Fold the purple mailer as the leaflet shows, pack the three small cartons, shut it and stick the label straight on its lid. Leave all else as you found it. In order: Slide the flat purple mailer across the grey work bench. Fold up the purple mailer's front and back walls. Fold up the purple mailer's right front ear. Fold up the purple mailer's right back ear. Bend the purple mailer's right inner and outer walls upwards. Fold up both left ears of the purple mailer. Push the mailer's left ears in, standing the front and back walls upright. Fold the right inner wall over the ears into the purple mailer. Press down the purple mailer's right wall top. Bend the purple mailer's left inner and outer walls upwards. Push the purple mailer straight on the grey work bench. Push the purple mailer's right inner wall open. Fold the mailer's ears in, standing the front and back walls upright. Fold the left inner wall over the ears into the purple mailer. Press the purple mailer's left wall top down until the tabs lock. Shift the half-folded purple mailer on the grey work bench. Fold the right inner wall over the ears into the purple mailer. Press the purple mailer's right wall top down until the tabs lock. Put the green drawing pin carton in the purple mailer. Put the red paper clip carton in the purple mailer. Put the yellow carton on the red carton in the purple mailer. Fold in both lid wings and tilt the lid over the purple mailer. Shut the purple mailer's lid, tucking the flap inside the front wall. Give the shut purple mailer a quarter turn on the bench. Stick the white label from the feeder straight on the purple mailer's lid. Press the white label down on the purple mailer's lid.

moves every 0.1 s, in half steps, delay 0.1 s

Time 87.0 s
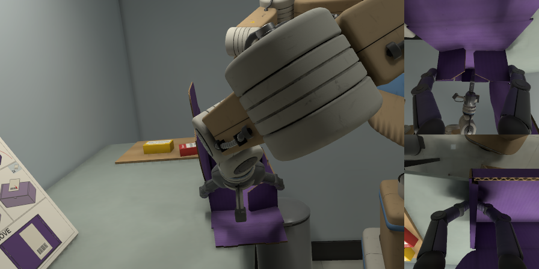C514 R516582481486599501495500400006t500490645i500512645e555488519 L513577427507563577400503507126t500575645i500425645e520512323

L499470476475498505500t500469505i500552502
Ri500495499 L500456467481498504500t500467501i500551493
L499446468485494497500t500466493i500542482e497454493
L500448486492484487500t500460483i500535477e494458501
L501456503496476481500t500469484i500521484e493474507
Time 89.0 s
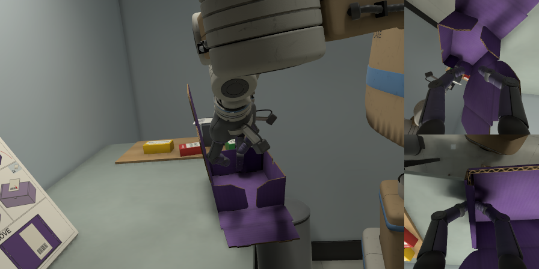C514 R516582481486599501495500400002t500491644i500510645e555488518 L511558429500574567418538458025t500521646i500480647e515498328

L500488536504468476500
L499490538504468476500
L499492542502468475500
L498494547502468475500e483498548
L499498549501468477500e482496553
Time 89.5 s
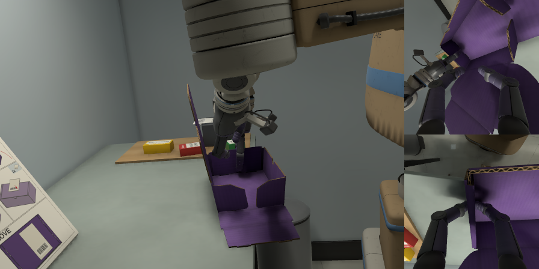C514 R516582481486599501495500400002t500491644i500510645e555488518 L510555440496573568446556437025t500521646i500480647e510498339

L498500554501468477500
L497504556501468477500
L497504556501468477500
L499504549503472478500
L499502542502476482500
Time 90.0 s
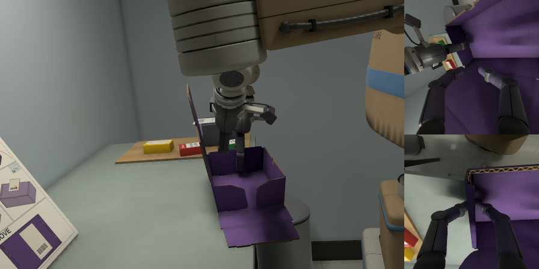C514 R516582481486599501495500400002t500491644i500510645e555488518 L509557452493574567476564427025t500521646i500480647e507499351

L498500532502482487500
L499500523501488491500
L501500513501492496500
L503498507
L503498502500498500500
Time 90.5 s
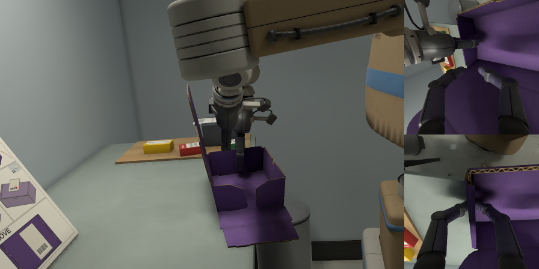C514 R516582481486599501495500400002t500491644i500510645e555488518 L508558460492574567495567426025t500521646i500480647e506501359

hold
hold
hold
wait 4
L499518538
L495540573501500498500
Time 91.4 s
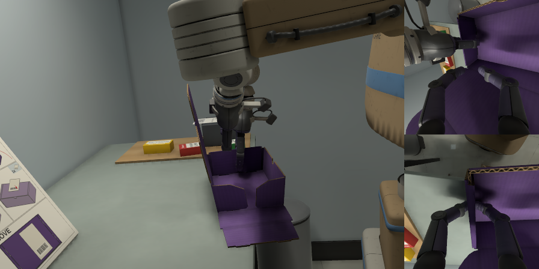C514 R516582481486599501495500400002t500491644i500510645e555488519 L508558461491574567495567426025t500521646i500480647e506501360

R503498499 L495548580
L497542560
L500538533
L502534511e506516516
L502528497e503512502
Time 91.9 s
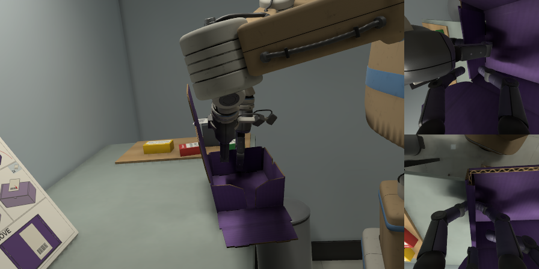C514 R516582481486599501495500400002t500491644i500510645e555488518 L506570476492574567496567426025t500521646i500480647e508508374

L503522492
L502522489
L503524488
L502528487i500507499
R500494500 L500530486496500499500i500511499
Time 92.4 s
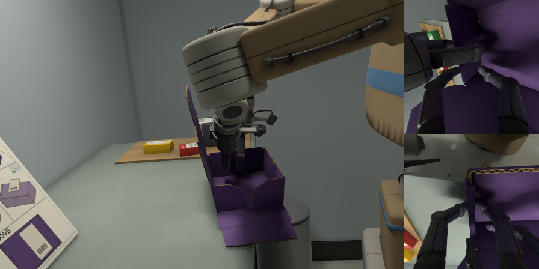C514 R516582481486599501495500400002t500491644i500510645e555489518 L507574474492572568496568427036t500521646i500469648e509511373

L500526488i500516498
Li500523497
Li500527495
Rt500527482i500459471 Li500528494
Li500529493
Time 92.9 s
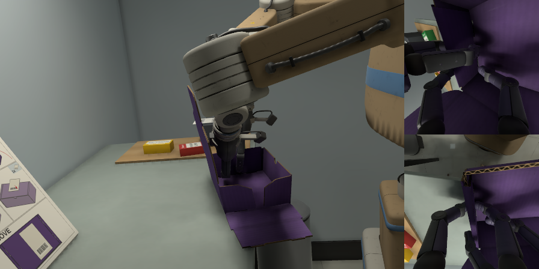C514 R516582480486599500495499400002t500492644i500511645e555489518 L506578474492573568496568426038t500521646i500467649e509513372

Li500528492
Li500527492
L504508491i500527491
L502510489i500527491
L503510488i500527490
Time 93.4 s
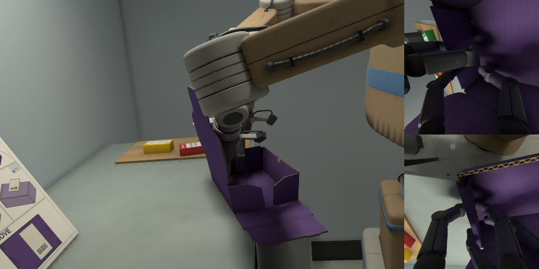C514 R516582480486599500496499400003t500492644i500511645e555488518 L506578474492573568496567426031t500521646i500474648e509513372

Li500527490
L503508488i500528490
Li500528489
Li500529489
R503498499500500500500
Li500529489
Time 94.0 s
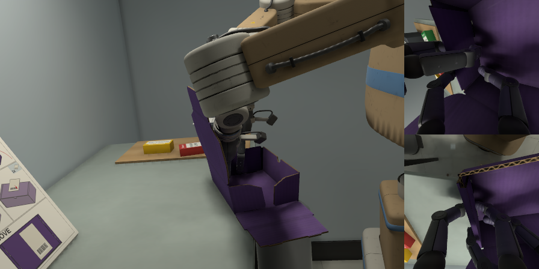C514 R516582480486599500496499400003t500492644i500512645e555489518 L506578474492573568496568426029t500521646i500476647e509514372

Li500527489
hold
Rt500525484i500460472 Li500524490
R501496513503504499500t500513494i500478490 Li500523490
R501494517t500499500i500499500
R500494519504506498500t500497500i500501500 Li500522490
R500494514t500494500i500501499 Li500521491
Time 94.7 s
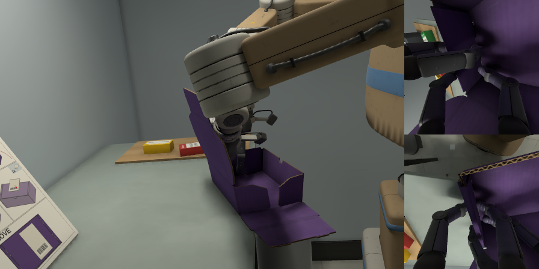C514 R516582480487599499496499400007t500493643i500517647e555489518 L506578474492573568496567426023t500521646i500482646e509514372

Rt500489501i500501498
R501498506501502498500t500490502i500499498 L504504491i500517492
R501498506t500492502 Li500514494
R501496506502500497500i500493498 Li500512495
Rt500498501i500491498 Li500510496
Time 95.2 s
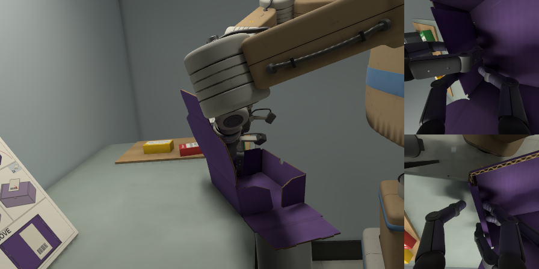C514 R516581480489599500495499400031t500480645i500528648e555488518 L506579473492574567496567426017t500521646i500487644e509514372

Ri500489497 Lt500501501i500509497
Rt500499500i500488497 Li500507497
Ri500487497 Li500506498
Ri500486497 Li500505498
R502498504500500500500t500505500i500494498 Li500504499
R501498498499492502500i500498499 Li500503499
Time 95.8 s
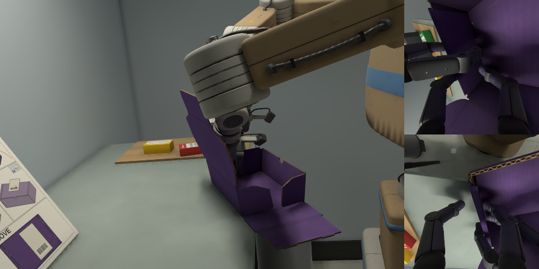C514 R516581480490599500495500400032t500479646i500527647e554488517 L506579473492574567496567426021t500522647i500485645e509514372

R502500494501484503500i500499499 Li500503499
R501500491501480503500t500505500 Li500502499
R500498488501478503500t500505500i500499500 Li500501500
R500498488501476503500i500499500 Li500499500
R502500487501478503500t500505500 Lt500499499
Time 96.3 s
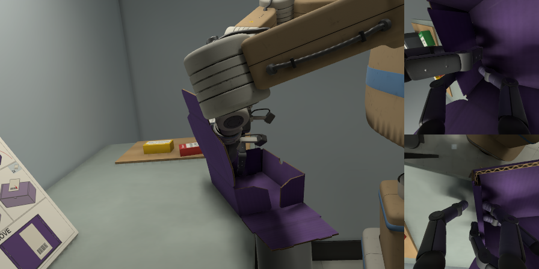C514 R515581479488599499508500400024t500486646i500527647e554488517 L506579472492574567496567426022t500522647i500484645e509514372

R502500487499478502500t500505500 Li500498500
R502498487499478502500
R501498491499486502500t500505500 Li500498501
R502498497t500503499i500495499 Li500498501
Rt500509495i500484495 Li500497501
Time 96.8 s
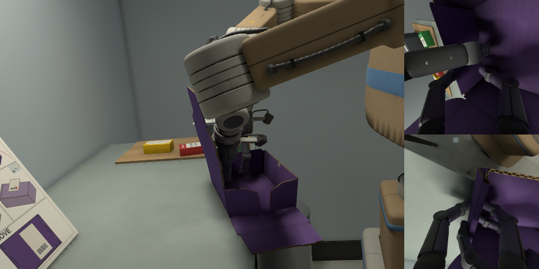C514 R515582476487599496526500404018t500492646i500526647e554488516 L506579472492574567496567426024t500522646i500482646e509514372

Rt500515490i500472489 Lt500499500
Rt500516490i500472489
Rt500516491i500476490
Rt500518490i500474488 L503496499t500506500i500495500
Ri500473488 L501484503
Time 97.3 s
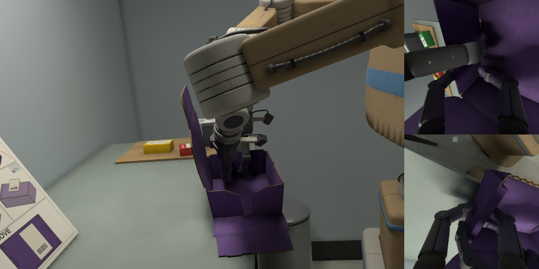C514 R515582476487599496526500404004t500497643i500518644e554488516 L506579472492574567496567426026t500521646i500479647e509514372

L500470507t500505500
L501458506
L503450499t500496500i500504500
R503496502500502500500 L504438491500498500500
R505496503500506500500 L509438482500496500500t500496500
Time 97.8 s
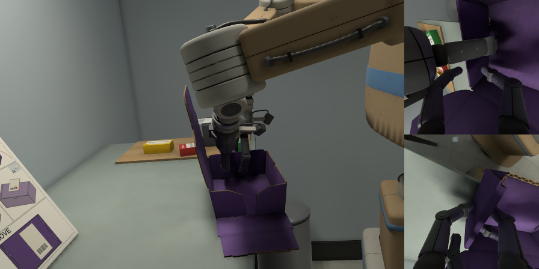C514 R515582476487599496526500403004t500498643i500518645e554488516 L506572473492574567496567426035t500526646i500475647e508510372

R508496505500514500500 L511458483500492500500t500497499i500506498
R512498508500518500500 L509482489500490500500t500491497i500515495
R511498509500520500500 L509494494500488500500t500497500i500505499
R510498511502520501500 L509496494500490500500t500494498i500509497
R511498509502520501500 L508496498500498500500t500505502i500492503
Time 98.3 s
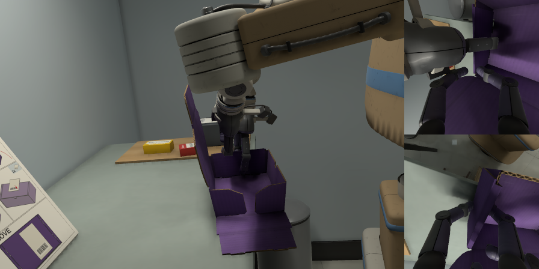C514 R516582477486599497514499401003t500498643i500518645e555488518 L508563470487574566501567426013t500517644i500487644e507506370

R511498509500522500500 L505496503500506500500
R512496508500522500500 L503498509500512500500t500505502i500491503
R512496508500520500500 L504498512500516500500e500492507
R509498504500518500500 L505498510500518500500
R507498504500514500500 L503496509500516500500
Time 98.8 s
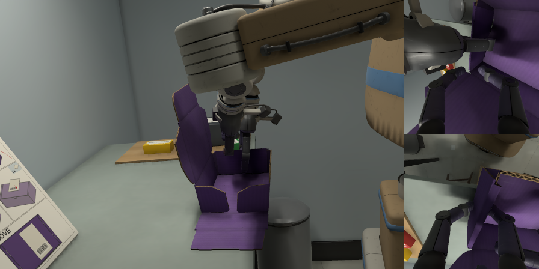C514 R519582480486599500496500400003t500498643i500518645e555489519 L509564471491574567498567426025t500522646i500480647e507505370

R507498504500510500500 L501498506500510500500
R505496503500508500500 L502496504500508500500
R504498501
R504498501500502500500t500517490i500472486
hold
